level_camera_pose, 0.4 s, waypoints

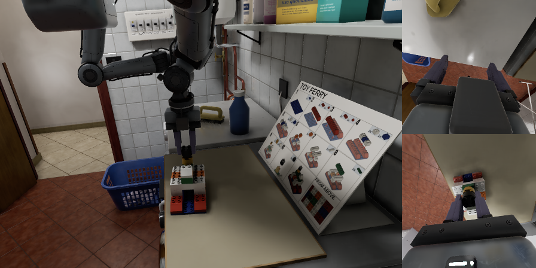R -66 334 657, 0 100 1, 100 0 1, 30. L -110 337 1136, 0 100 0, 17 0 -98, 94. Base. Camera 474, -3 40 91, 100 7 0
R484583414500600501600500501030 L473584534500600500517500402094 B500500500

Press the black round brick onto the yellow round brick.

R483585414500600500600500501000
